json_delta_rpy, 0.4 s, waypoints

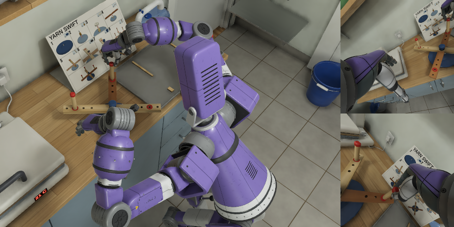R 613 -123 210, 0 0 -100, 97 24 0, 8, tips 15 29 125, 15 61 126, 7 44 63, -10 42 56. L 375 279 336, 0 0 -100, -100 0 0, 96, tips 15 12 123, 21 -106 124, 4 -106 125, -13 -107 122. Base. Camera -130 843 1465, 25 -55 -80, -86 -50 8

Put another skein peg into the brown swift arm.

{"right": {"position": {"x": 0.3, "y": 0.0, "z": -10.2}, "grip": 0.00, "thumb": {"thumb_x": 1.0, "thumb_y": 14.7, "thumb_z": -3.9}, "index": {"index_x": 2.0, "index_y": -14.8, "index_z": -5.0}, "middle": {"middle_x": -0.1, "middle_y": 0.0, "middle_z": -0.1}, "ring": {"ring_x": 0.0, "ring_y": 0.0, "ring_z": -0.1}}, "base": {"forward": -0.2, "left": -0.1, "turn_left": 0.0}}
